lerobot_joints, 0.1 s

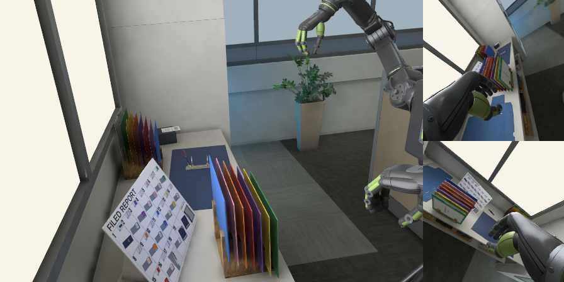R joints 20 122 25 99 121 -89 23, 325 -378 604, 1 2 -100, 100 -3 1, 12, tips 15 33 125, 21 60 125, 4 60 125, -12 61 122, -28 63 109. L joints 93 75 -75 99 129 -70 -45, 441 273 392, 9 -23 -97, -33 91 -25, 29, tips 15 -25 124, 21 -69 125, 4 -69 125, -12 -70 122, -27 -72 109. Torso joints 444. Base. Camera 834 741 775, -11 -92 -38, -99 15 -7
{"right_j1.pos": 19.7, "right_j2.pos": 122.2, "right_j3.pos": 24.8, "right_j4.pos": 99.3, "right_j5.pos": 120.6, "right_j6.pos": -88.8, "right_j7.pos": 22.9, "right_grip.pos": 12, "right_thumb_x.pos": 15.1, "right_thumb_y.pos": 33.4, "right_thumb_z.pos": 124.5, "right_index_x.pos": 21.0, "right_index_y.pos": 60.0, "right_index_z.pos": 125.2, "right_middle_x.pos": 4.0, "right_middle_y.pos": 60.3, "right_middle_z.pos": 125.1, "right_ring_x.pos": -12.5, "right_ring_y.pos": 60.6, "right_ring_z.pos": 121.9, "right_little_x.pos": -27.8, "right_little_y.pos": 62.6, "right_little_z.pos": 109.4, "left_j1.pos": 93.4, "left_j2.pos": 74.6, "left_j3.pos": -75.0, "left_j4.pos": 99.4, "left_j5.pos": 129.4, "left_j6.pos": -69.9, "left_j7.pos": -45.1, "left_grip.pos": 31, "left_thumb_x.pos": 14.8, "left_thumb_y.pos": -24.7, "left_thumb_z.pos": 124.5, "left_index_x.pos": 21.0, "left_index_y.pos": -69.0, "left_index_z.pos": 125.4, "left_middle_x.pos": 4.1, "left_middle_y.pos": -69.1, "left_middle_z.pos": 125.2, "left_ring_x.pos": -12.4, "left_ring_y.pos": -69.6, "left_ring_z.pos": 121.7, "left_little_x.pos": -27.3, "left_little_y.pos": -71.6, "left_little_z.pos": 109.3, "t1.pos": 444.5, "forward.pos": 0.0, "left.pos": 0.0, "turn_left.pos": 0.0}

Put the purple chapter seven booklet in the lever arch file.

{"right_j1.pos": 22.7, "right_j2.pos": 118.0, "right_j3.pos": 21.3, "right_j4.pos": 99.5, "right_j5.pos": 117.4, "right_j6.pos": -88.6, "right_j7.pos": 25.7, "right_grip.pos": 12, "right_thumb_x.pos": 15.1, "right_thumb_y.pos": 33.6, "right_thumb_z.pos": 124.5, "right_index_x.pos": 21.0, "right_index_y.pos": 60.0, "right_index_z.pos": 125.7, "right_middle_x.pos": 4.1, "right_middle_y.pos": 59.8, "right_middle_z.pos": 125.6, "right_ring_x.pos": -12.5, "right_ring_y.pos": 60.6, "right_ring_z.pos": 121.9, "right_little_x.pos": -27.7, "right_little_y.pos": 62.6, "right_little_z.pos": 109.4, "left_j1.pos": 93.4, "left_j2.pos": 74.6, "left_j3.pos": -75.0, "left_j4.pos": 99.4, "left_j5.pos": 129.4, "left_j6.pos": -69.9, "left_j7.pos": -45.1, "left_grip.pos": 30, "left_thumb_x.pos": 14.8, "left_thumb_y.pos": -24.8, "left_thumb_z.pos": 124.5, "left_index_x.pos": 20.9, "left_index_y.pos": -68.1, "left_index_z.pos": 125.6, "left_middle_x.pos": 4.1, "left_middle_y.pos": -69.4, "left_middle_z.pos": 125.2, "left_ring_x.pos": -12.4, "left_ring_y.pos": -70.3, "left_ring_z.pos": 121.7, "left_little_x.pos": -27.2, "left_little_y.pos": -71.4, "left_little_z.pos": 109.3, "t1.pos": 444.4, "forward.pos": 0.1, "left.pos": -0.2, "turn_left.pos": 0.0}
